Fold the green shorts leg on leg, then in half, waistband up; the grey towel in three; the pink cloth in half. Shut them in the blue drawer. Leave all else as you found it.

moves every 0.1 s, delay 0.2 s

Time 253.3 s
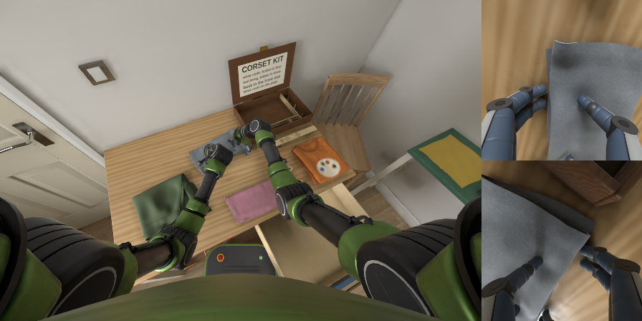C560 R496707386489599505591512460055t500463645i512535646m488535647e540642294 L464707363492599511442487580047t500533646i512469646m488469646e449655262 E500560

R497502500501500502500i500495500m500495500 L497502502t500494500i500505500m500506500
R496502500501500502500t500504500i500495500 L498502502503500502500t500494500i500505500
R497502500501500503500t500504500i500495500m500495500 L498502502503500502500t500494500i500505500m500505500
R496502500501500503500t500504500i500495500m500495500 L498502502503500502500t500494500i500505500m500505500
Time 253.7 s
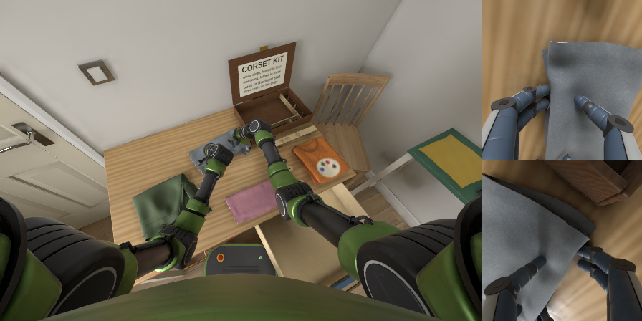C560 R495707386487599506591514460044t500468645i512529646m488530646e540642293 L463707364491599513442484580035t500527646i512474647m488475647e449655262 E500560

R497502500501500503500t500504500i500495500 L497502502503500502500t500494500i500505500m500505500
R497502500502500503500t500504500i500495500m500496500 L497502502503500503500t500494499i500505500m500505500
R497502500502500503500t500504500i500496500m500496500 L498502502504500503500t500493499i500505500m500505500
R497502500502500504500t500504500i500496500m500496500 L498502502505500504500t500494500i500505500m500505500
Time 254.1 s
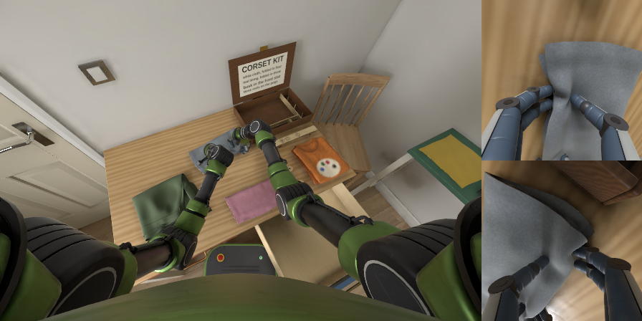C560 R494707387484599507590517460036t500472645i512525646m488525646e540642293 L463707365489598516442481579026t500522646i512479647m488479647e449655261 E500560

R496502501502500505500i500496500m500496500 L498502501506500504500t500495500i500505500m500506500
R497501501502500505500t500504501i500496501m500496501 L498502501507501505500t500494500i500505500m500506500
R497501500502500506500i500496501 L498503501506501504500t500496500i500506500m500506500
R497502500503500506500t500504500i500496500m500496500 L498502501504500503500t500498499m500507499
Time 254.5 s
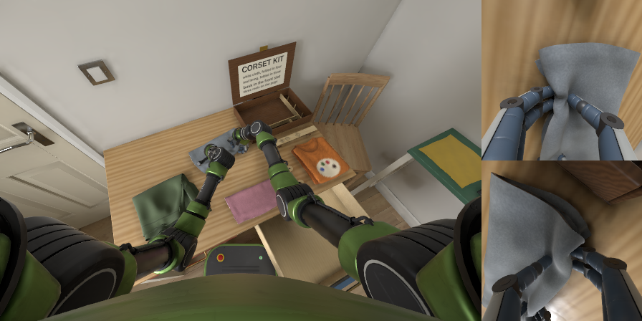C560 R493707387480598509589522461026t500477645i512519646m488520646e540642293 L462707366485597521443474578016t500516646i512483647m488484647e449655260 E500560

R497502500503500506500t500505500i500494500m500495500 Li500506499m500507499
R497502500502500505500t500505500i500494500m500495500 Li500507499m500507499
R498501500501500504500t500505500i500495500m500496500 L499502500m500507499
Rt500505500i500494500m500495500 L500502500i500506500m500507499
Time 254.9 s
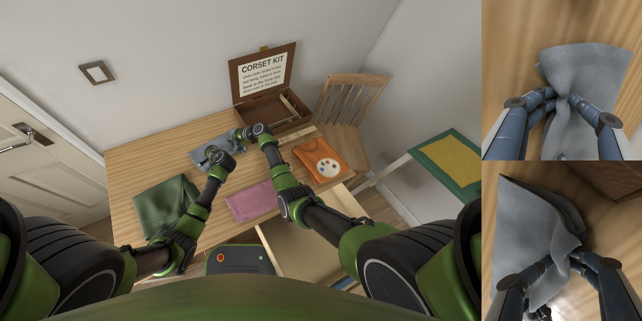C560 R491707388473596512588529461017t500482645i512515647m488516646e541643292 L461707367481595526444468576013t500517647i512487647m488488647e448655259 E500560

R499502499t500506500i500493500m500495500 Lt500496499i500506500m500507499
Rt500504500i500493499m500495500 Li500502500m500503499
R500502499t500501499i500492499m500494500 L499503500t500486495i500509496m500510496
Ri500497498m500493499 L499503500t500476489i500516492m500517491
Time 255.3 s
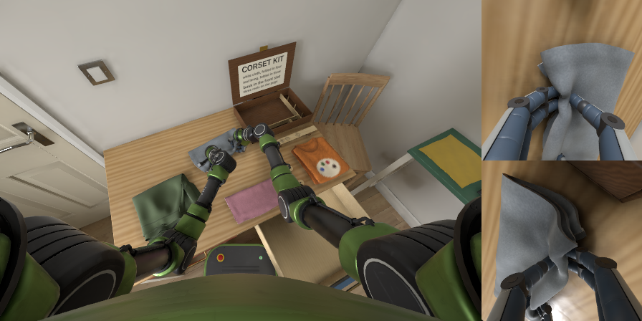C560 R491707388470595513586533462010t500485646i512511648m488513647e542643291 L461708367481594527444467576012t500519647i512490648m488491648e449655259 E500560

Rm500493499 Lt500470484i500521489m500522488
Rm500492499 Lt500471485
Ri500498499m500493499 Lm500519490
Rt500502499m500492499
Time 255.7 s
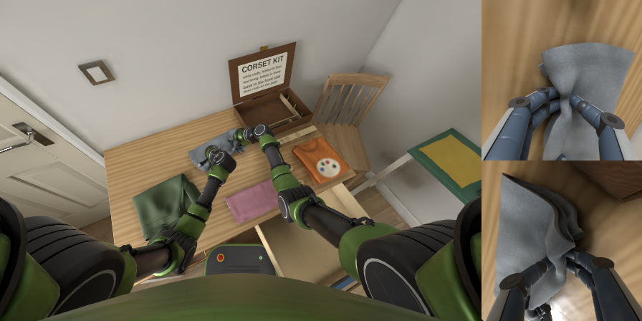C560 R491708388470594513586533462010t500483646i512510647m488509648e542643291 L461708367481594527444467576007t500517646i512492646m488494646e449655259 E500560

Rt500511496i500491497m500491496
Rt500521491i500484493m500485492 L500501499
Rt500528486i500479490m500480488
hold
hold
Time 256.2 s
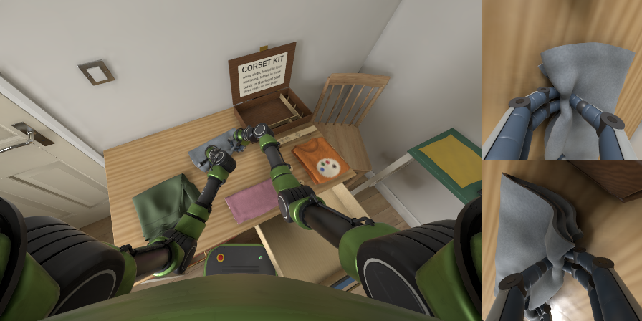C560 R491708388470594513586533462006t500483646i512508647m488504647e542643291 L461708367481594527444467576007t500517646i512492646m488494646e449655259 E500560

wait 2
R500498499 L499498499
R499494499 L499494499
R499488500 L498488500
R498483500 L498483500
R498480500 L497479500
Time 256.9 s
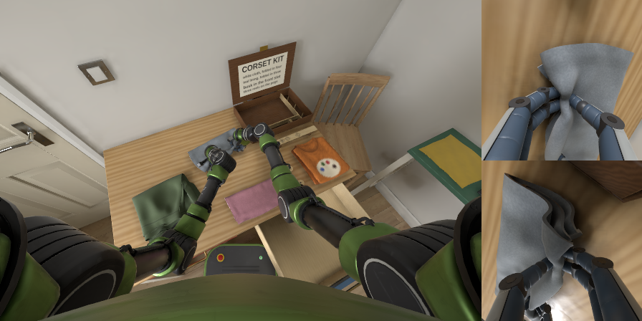C560 R491707388470595513586533462005t500484645i512507646m488504646e542643291 L461707367481595526444467576007t500517646i512492646m488494646e449655259 E500560

R497479500 L497478500
R497478500 L497478501
R497478501 L497479501
R497478501 L497479501
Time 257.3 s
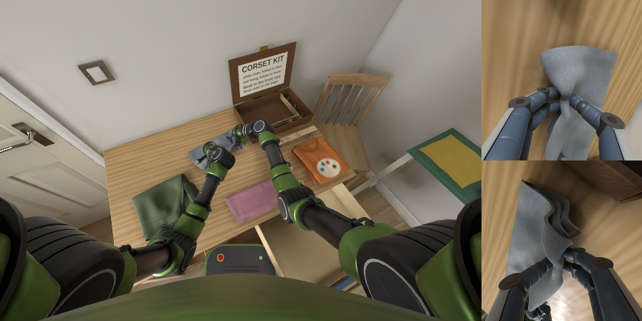C560 R490700388470595513586533462005t500484645i512507646m488504646e542644290 L460700367481595526444467576007t500517646i512492646m488494646e448655258 E500560

R497479501 L497479501
R498482500 L498482501
R498486500 L499486500
R499491499 L499491500
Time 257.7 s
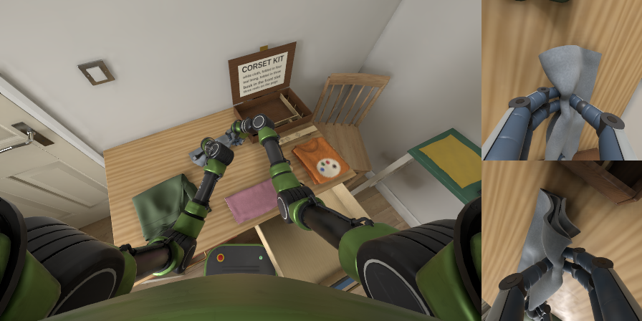C560 R489693389470595513586532462005t500484645i512507646m488504646e541643290 L459694368481595526444467576007t500517646i512492646m488494646e448655259 E500560

hold
hold
hold
hold
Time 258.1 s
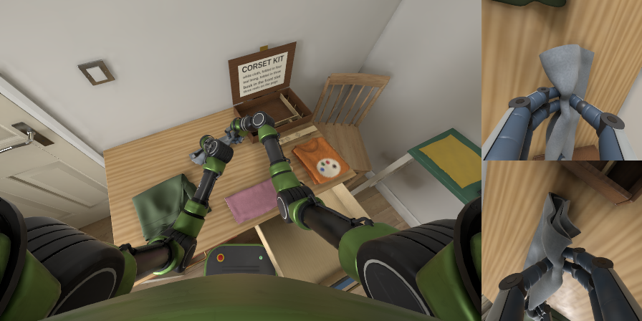C560 R488690389470595513586532462005t500484645i512507646m488504646e541643291 L459691368481595526444468576007t500517646i512492646m488494646e449655260 E500560

hold
R500494499 L501494499
R500488499 L501489499
R501480499501501500500 L501480499500501500500
R503474498 L502475499
R504471497500502499500 L502471500500502500500
